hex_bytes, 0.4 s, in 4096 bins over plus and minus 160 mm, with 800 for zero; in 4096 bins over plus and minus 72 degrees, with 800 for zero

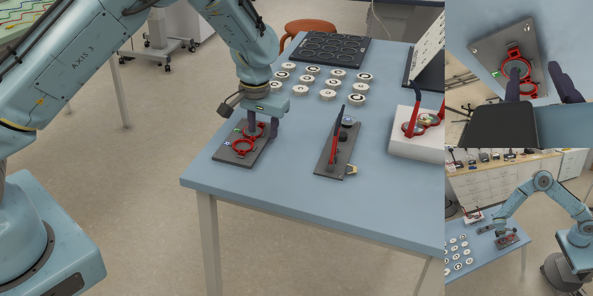R 53 505 783, 0 100 1, 84 0 -54, 45. Base. Camera 534, -2 58 81, 100 4 0

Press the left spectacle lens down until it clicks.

8828996817FF80B7F2619800800800
